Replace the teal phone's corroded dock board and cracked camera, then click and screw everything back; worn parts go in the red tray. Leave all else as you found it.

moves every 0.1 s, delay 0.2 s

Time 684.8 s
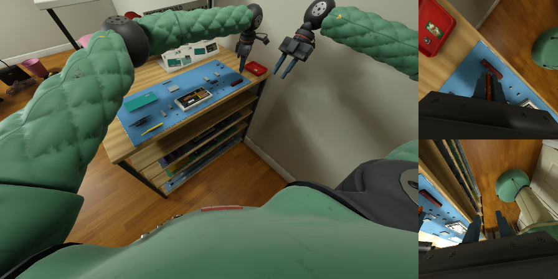C557 R575592396461587469562500422033e677557316 L544608436500600500463500407012e443545358

hold
hold
L499494498
L498490498500498500500
L495491496500492500500e505498499
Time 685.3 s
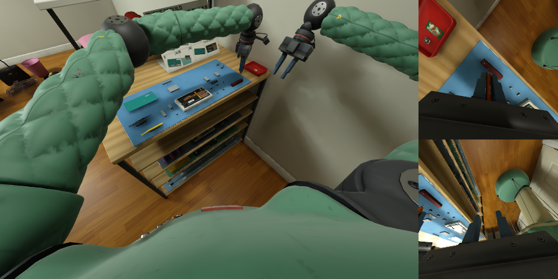C557 R575592396461587469562500422033e677557316 L544608436500600500463500407012e443545358

L491495493500485500500e500500500
L486498489500475500500e492500500
L482498486500467500500
L480498485500463500500
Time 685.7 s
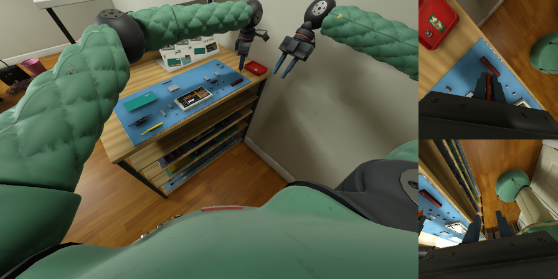C557 R575592396461587469562500422033e677557316 L542605435500600500475500403012e440541358

L480498485500462500500e483502499
L479499484500461500500e483500499
L479498484500461500500e483497498
L480499484499461500500e485498498
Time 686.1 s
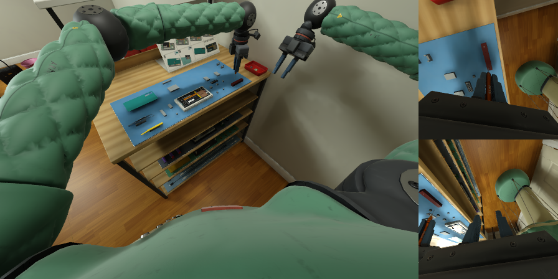C557 R575592396461587469562500422033e677557316 L534605429500600501528501404012e429539357

L480498485499461499500e484500498
L478498485500460500500e482500497
L479498484500461500500e484498497
L479498484500460500500e483497496
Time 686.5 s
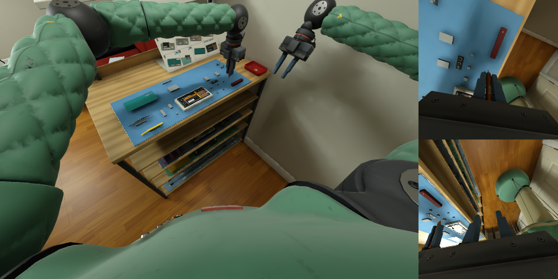C557 R575592396461587469562500422033e677557316 L525606423500600500576500436012e418536355

L479499484499461500500e484498496
L479499484499461500500e485498496
L480498485500461500500e484497495
L480498485500461500500e485496495
